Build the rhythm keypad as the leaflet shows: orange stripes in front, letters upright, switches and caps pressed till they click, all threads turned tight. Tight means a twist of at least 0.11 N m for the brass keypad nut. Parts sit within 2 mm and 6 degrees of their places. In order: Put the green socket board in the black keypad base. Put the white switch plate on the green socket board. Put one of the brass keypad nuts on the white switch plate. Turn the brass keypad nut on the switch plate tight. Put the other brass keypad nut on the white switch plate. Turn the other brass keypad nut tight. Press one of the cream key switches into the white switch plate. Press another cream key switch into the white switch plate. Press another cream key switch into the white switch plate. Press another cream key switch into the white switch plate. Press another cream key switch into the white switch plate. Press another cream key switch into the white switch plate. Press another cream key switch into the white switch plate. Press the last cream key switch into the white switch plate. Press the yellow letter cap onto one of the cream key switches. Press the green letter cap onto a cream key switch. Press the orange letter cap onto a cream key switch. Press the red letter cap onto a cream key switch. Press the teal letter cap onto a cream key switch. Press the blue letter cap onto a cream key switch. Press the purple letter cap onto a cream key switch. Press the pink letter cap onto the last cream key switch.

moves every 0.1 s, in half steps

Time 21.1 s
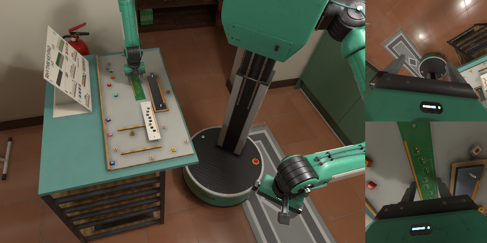C552 R445766528498600499595502531055e449620555 L576696322501600500412501548110e667647356

R510482503
R511464506
R512446507500496500500
R518438503500488500500
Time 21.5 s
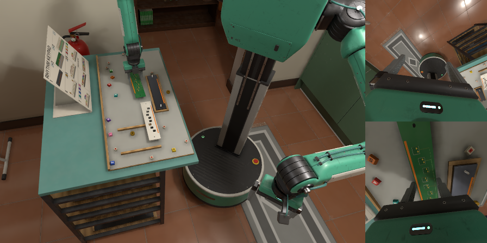C552 R445761528498600499595502532055e447612553 L576695322501600500412501548110e667647356

R522454497502470501500
R529476495502450501500
R534490495502440501500
R532496494502436501500
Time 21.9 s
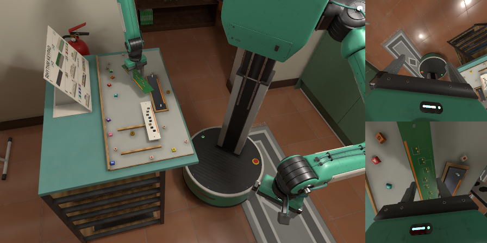C552 R449752526498600500578501563055e446606551 L576696322501600500412501548110e667647356

R532500494500436500500
R532498494500438500500
R532498494502436501500
R530498493502436501500
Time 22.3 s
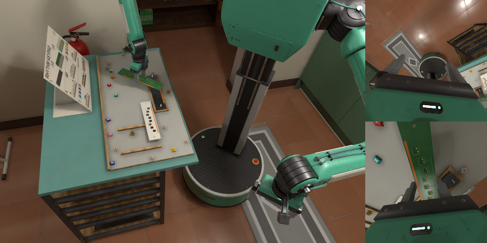C552 R454752523498600500538501593055e446608552 L576695322501600500412501548110e667647356

R530498493500436500500
R530500493500436500500
R530500493500436500500
R529498492502438501500
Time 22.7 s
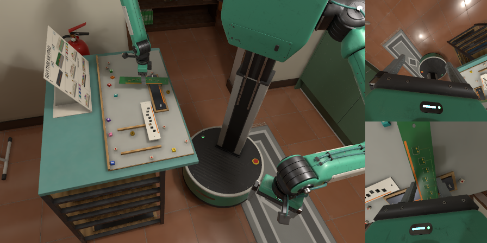C552 R459753520499600499489501599055e447610552 L576695322501600500412501548110e667647356

R528498493502438501500
R529500492500436500500
R527500491499436502500
R527500491499436502500
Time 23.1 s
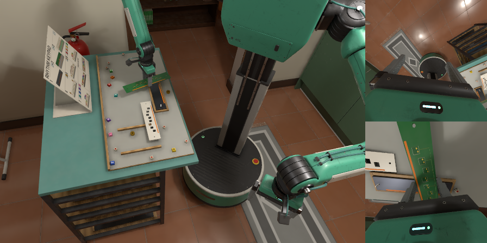C552 R464753517498600499443500582055e447612553 L576696322501600500412501548110e667647356

R529498492502436501500
R529498492502436501500
R528500493502436501500 L504502501
R527500491500436500500
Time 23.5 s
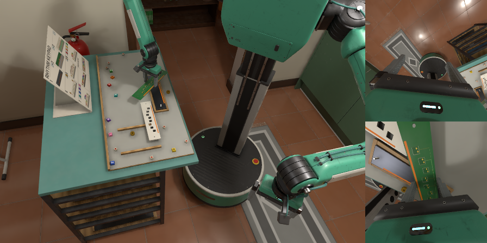C552 R469752514498600499411499545055e448615554 L576696322501600500412501548110e667647356

R527500491500436500500
R526500492502436501500
R527502491502436501500
R526504492500440500500
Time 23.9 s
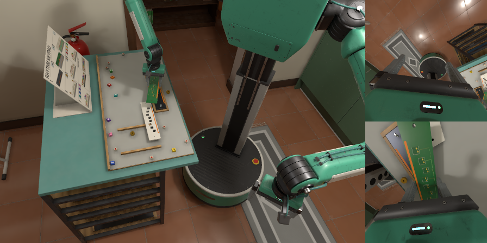C552 R473752512498600499400498503055e449619554 L576696322501600500412501548110e667647356

R519512495500458500500
R513520500500476500500
R509514502500488500500
hold
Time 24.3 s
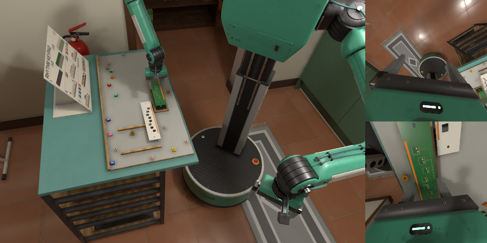C552 R476755510499600499403499475055e450623555 L576696322501600500412501548110e667647356

hold
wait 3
R506502505
hold
hold
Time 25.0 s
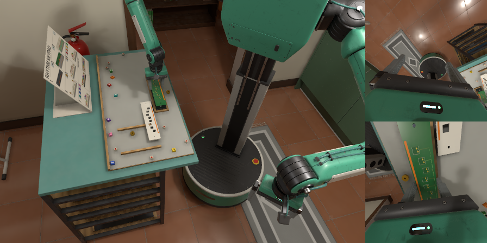C552 R476756510499600499403499475055e450623555 L576696322501600500412501548110e667647356

hold
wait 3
R505506504500498503500
R505512506501498506500e500518493
R505512506
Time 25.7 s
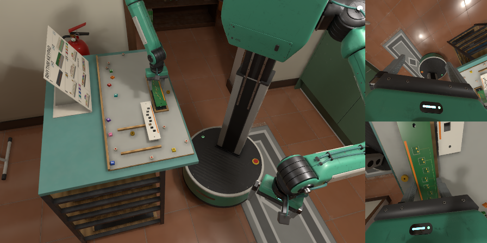C552 R476757510497600499404497474055e450624555 L576695322501600500412501548110e667647356

R502508504
R505506504
R506506505
R505506504
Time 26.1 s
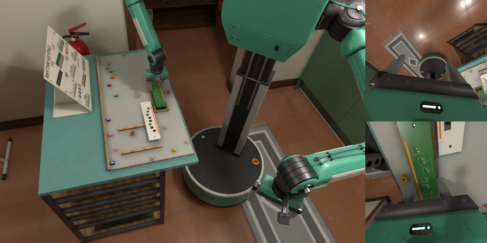C552 R476759510497600499404497474055e450626554 L576696322501600500412501548110e667647356

R505508504
R506508502
R505508504
R505510504
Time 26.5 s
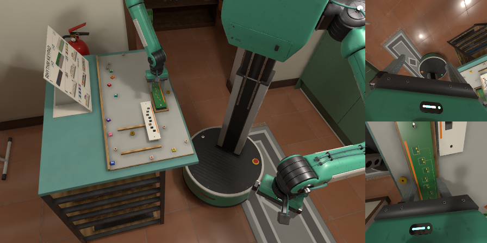C552 R476760510497600499403497474055e451627555 L576696322501600500412501548110e667647356

R505510504
R505508504
R505508504
hold
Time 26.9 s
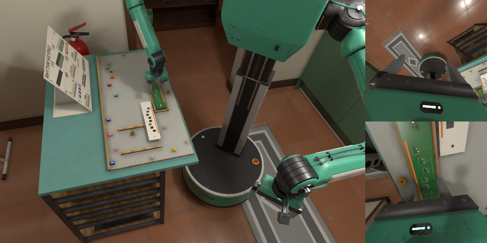C552 R476762510497600499403497474055e451629555 L576695322501600500412501548110e667647356

R505506504
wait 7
R506506502
hold
hold
hold
R505506504
hold
hold
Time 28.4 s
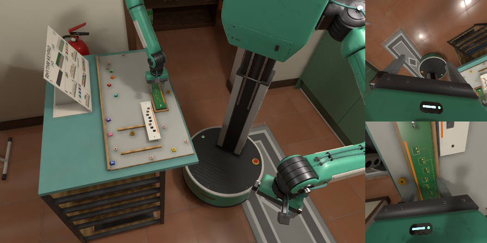C552 R476762510497600499403497474055e451629555 L576696322501600500412501548110e667647356

R505492504
R505480504
R505472504
R505474504
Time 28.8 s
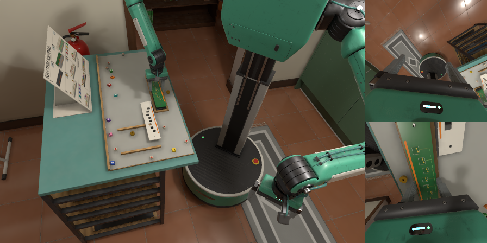C552 R476758510497600499403497474055e450625554 L576695322501600500412501548110e667647356

R506484502
R505496504
hold
hold
hold
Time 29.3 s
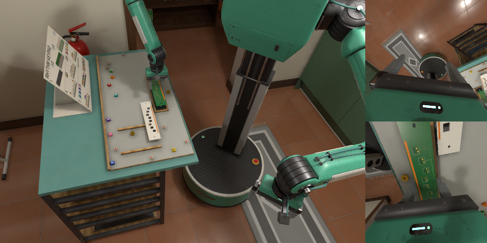C552 R476756510497600499404497474055e450624554 L576695322501600500412501548110e667647356

R505500504
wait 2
R505506504
R505510504503500500500
R505508504
R503506502
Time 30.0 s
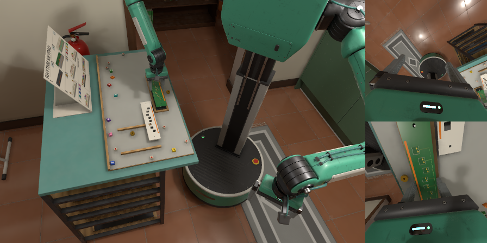C552 R476757510497600500403497474055e450625554 L576696322501600500412501548110e667647356

R503506502
R505506504
R505506504
R505508504
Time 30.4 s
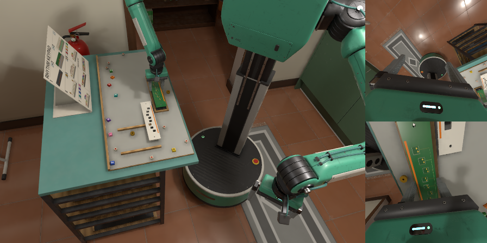C552 R476759510497600500403497474055e450626554 L576696322501600500412501548110e667647356

R505508504
R505508504
R505510504
R505510504
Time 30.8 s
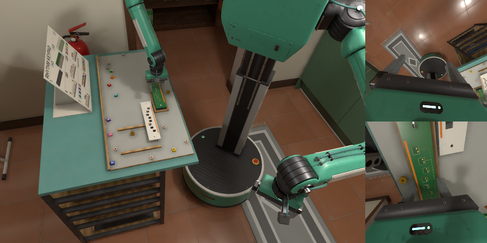C552 R476761510497600500403497474055e451628554 L576696322501600500412501548110e667647356

R505508504
R505508504
R505506504
R505504504
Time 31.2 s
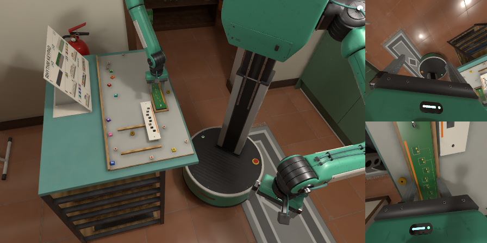C552 R476762510497600500403498474055e451629555 L576696322501600500412501548110e667647356

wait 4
R503504502
hold
hold
R504504501
R506504502
hold
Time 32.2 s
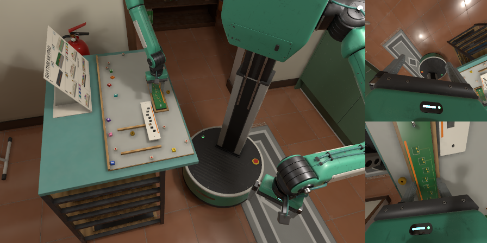C552 R476762510498600500403498474055e451629554 L576696322501600500412501548110e667647356

R505504504
hold
hold
R505504504499500502511
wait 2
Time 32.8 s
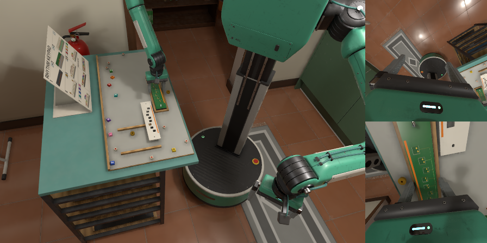C552 R476762510497600500403497474066e451629555 L576696322501600500412501548110e667647356

hold
R503492502
R504476501
R504458495500514500500
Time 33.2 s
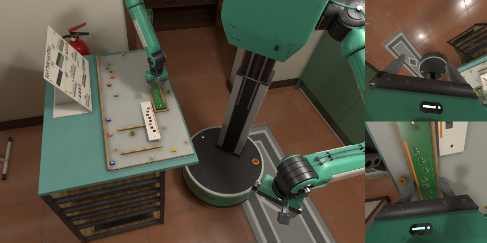C552 R476760510497600500403497474066e451627554 L576695322501600500412501548110e667647356

R502444484500534500500
R502454471498556499505
R501480463497572498500
R500496457498580499500
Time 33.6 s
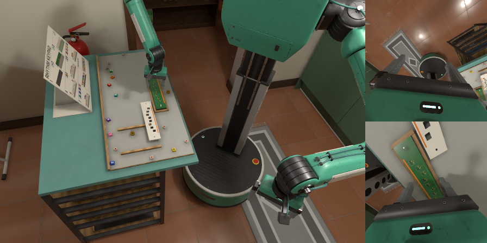C552 R475751504498600499401498514071e449621554 L576696322501600500412501548110e667647356

R500500454498584499500
R500502454496584499500
R498502456496584499500
R500502454497584498500
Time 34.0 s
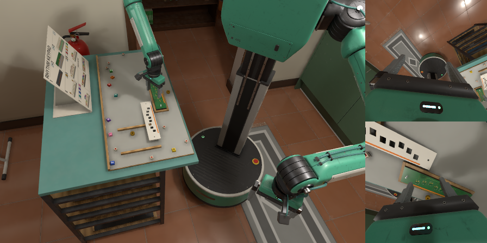C552 R474751493498600497430501572071e450628554 L576696322501600500412501548110e667647356

R500500454497582498500
R500500454498582496500
R500502454498584496500
R500502454497584498500
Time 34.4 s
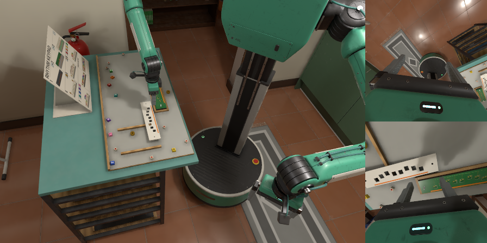C552 R473751482499600496488504599071e452635553 L576696322501600500412501548110e667647356

R500502454498584496500
R498500453496582495500
R498500453496582495500
R498502456498584496500
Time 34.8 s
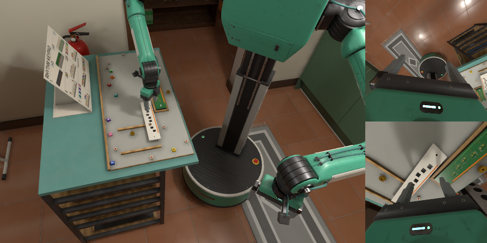C552 R472751471500600494551505586071e456645553 L576696322501600500412501548110e667647356

R498502453498584496500
R500506454498580496500
R499512459499574494500
R499522469498556496500
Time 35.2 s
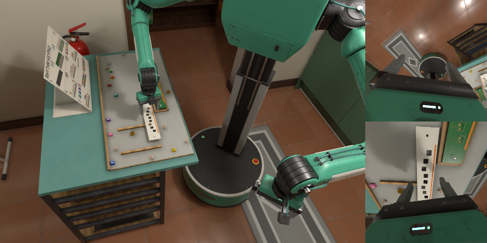C552 R471752461500600493592503540071e463658551 L576696322501600500412501548110e667647356

R501530483498532499500
R504526495500512500500
R504512498
hold
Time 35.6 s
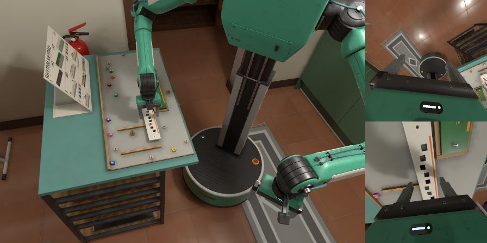C552 R471757459500600492597502526071e466664550 L576696322501600500412501548110e667647356

hold
hold
hold
R503502502
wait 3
R505514504500502500500
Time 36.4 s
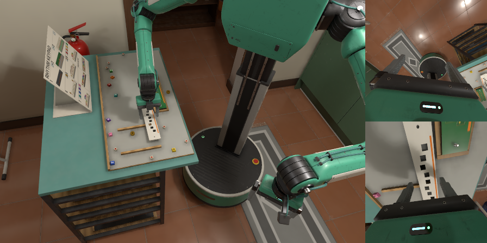C552 R471757459500600492596502526071e466664550 L576696322501600500412501548110e667647356

R506526505501502498500
R506528505
R506524502
R504516501
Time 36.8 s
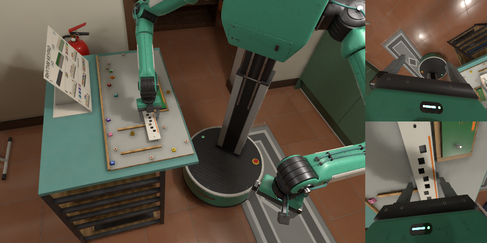C552 R471763459501600493597501525071e468666549 L576696322501600500412501548110e667647356

hold
hold
R503500502500500500469
hold
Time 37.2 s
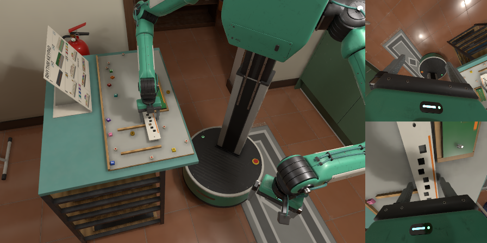C552 R471763459501600493597501525070e469667549 L576696322501600500412501548110e667647356

hold
hold
R504498501
R504486501
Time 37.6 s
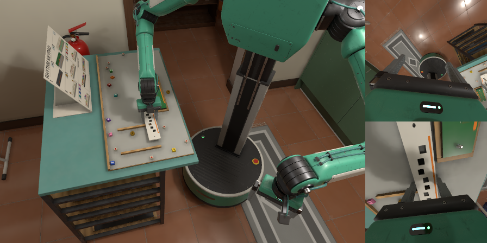C552 R471763459501600493597501525055e468667549 L576696322501600500412501548110e667647356

R502470504
R503458515
R507452530
R509466554502500501500
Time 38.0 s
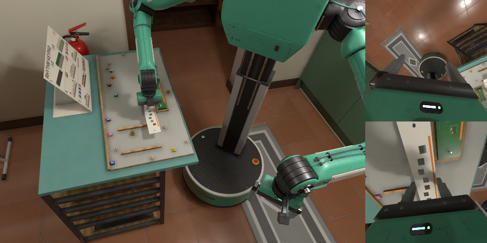C552 R471753464501600492597501525055e465660552 L576696322501600500412501548110e667647356

R510486573504500501500e487454530
R511498584504500501500
R511502584504500501500
R511502584
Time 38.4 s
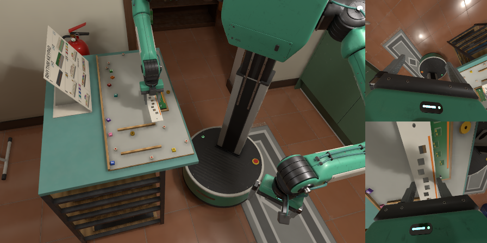C552 R473753482500600495597501525055e462646561 L576695322501600500412501548110e667647356

R511500584504500501500
R511500584506500502500
R511500584
R511502584503500502500
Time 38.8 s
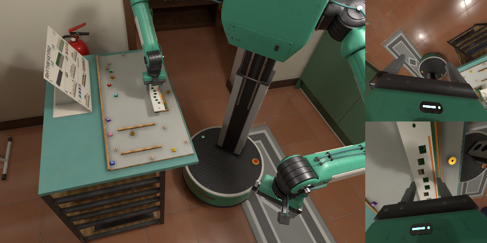C552 R475753500499600498597501526055e458632564 L576696322501600500412501548110e667647356

R511506578
R510512556504500501500
R506516532
R505512516
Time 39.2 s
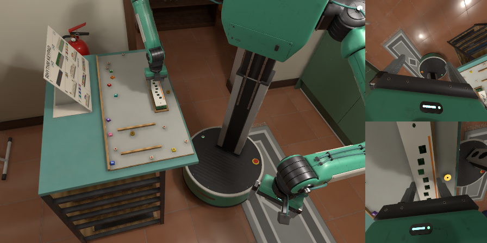C552 R476756510499600500597501526055e458627565 L576696322501600500412501548110e667647356

hold
hold
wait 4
R505504504499500502500
R505508506500498503500
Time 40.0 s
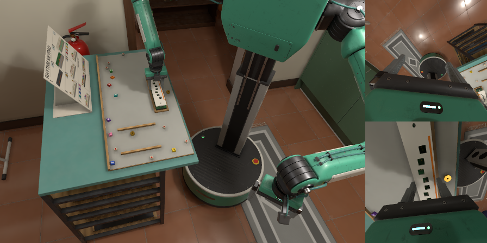C552 R476756510499600499597501526055e458627566 L576696322501600500412501548110e667647356

R505508506500498503500
R505506504
R503504502
R503504502
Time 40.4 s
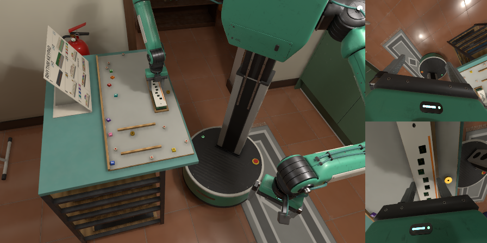C552 R476758511498600500596502526055e460629567 L576695322501600500412501548110e667647356

R505506504
R505508504
R505510504
R503508502
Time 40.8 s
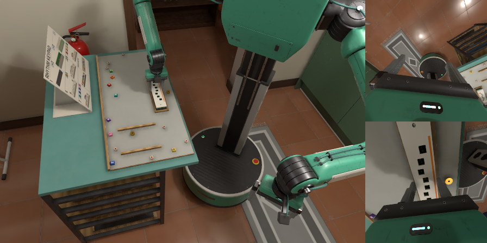C552 R476759511498600500596502526055e461631567 L576696322501600500412501548110e667647356

R503508502
R503508502
hold
R504502501
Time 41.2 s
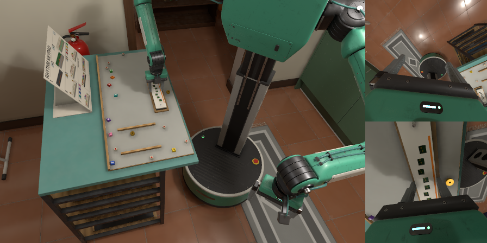C552 R476761511498600500597502526055e462633568 L576696322501600500412501548110e667647356

R503504502
R505504504
hold
hold
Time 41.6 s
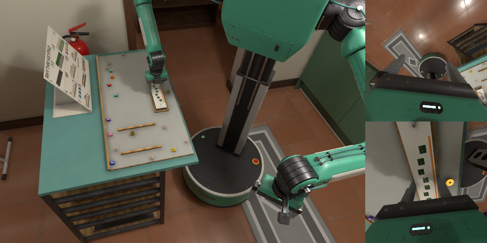C552 R476761511498600499596502526055e462633568 L576696322501600500412501548110e667647356

R503504502502500501510
hold
hold
R505498504
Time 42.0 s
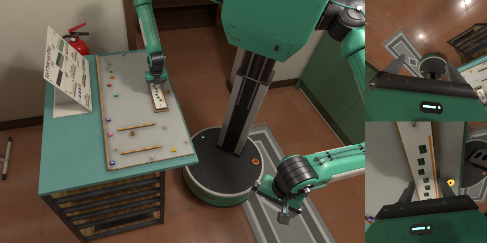C552 R476762511498600500597502526065e462634568 L576696322501600500412501548110e667647356

R505490504
R505478504
R500462490500494500500
R493446470500484500500
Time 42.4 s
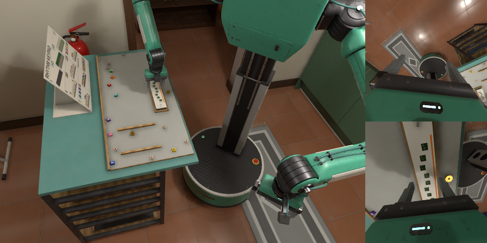C552 R476757509498600500596502528065e459629566 L576695322501600500412501548110e667647356

R486454446500472500464
R477478425500462500500
R474494415502458501500
R474500412502456501500
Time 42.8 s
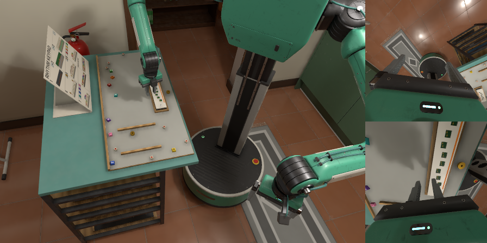C552 R469751491498600500583502556029e456632561 L576696322501600500412501548110e667647356

R474500412500456500500
R474500412500458500500
R472500411500456500500
R472500411500456500500
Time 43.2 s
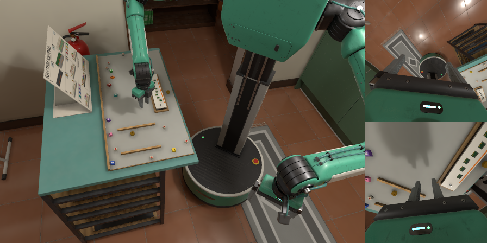C552 R462750471499600499560501580029e457646554 L576696322501600500412501548110e667647356

R472500411500456500500
R474502412500458500500
R474502412502458501500
R472500411500456503500
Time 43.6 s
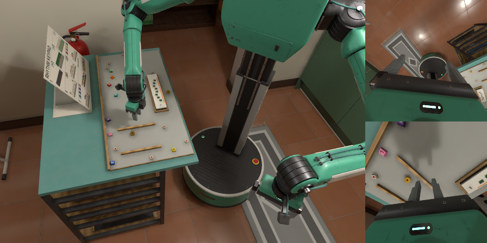C552 R456751450499600500530500595029e457658540 L576696322501600500412501548110e667647356

R476510419499460502500
R481530435500468500500
R488540456500480500500
R496536479499490502500
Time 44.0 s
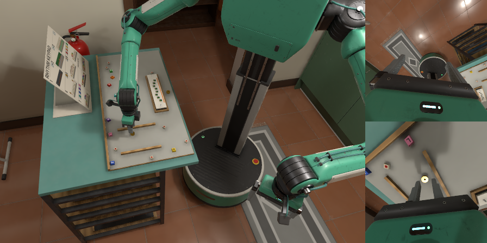C552 R452757437499600500510500600029e458666527 L576696322501600500412501548110e667647356

R501526496
hold
hold
hold
hold
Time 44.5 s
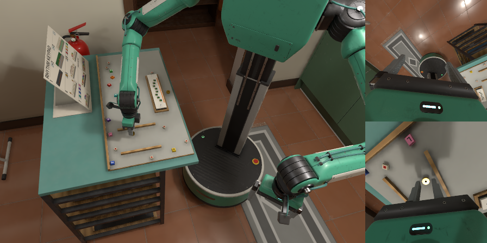C552 R451759437499600500509501600029e459668525 L576696322501600500412501548110e667647356

hold
hold
hold
R502500501
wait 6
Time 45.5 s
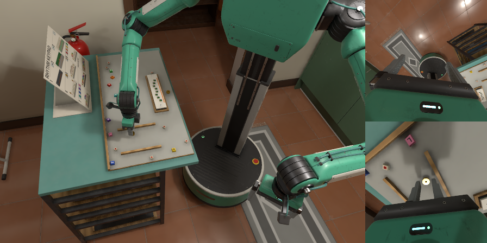C552 R451759437499600500509501600029e459668525 L576696322501600500412501548110e667647356

R506512499501500498500
R508522499
R507524500
R503520502500500500481
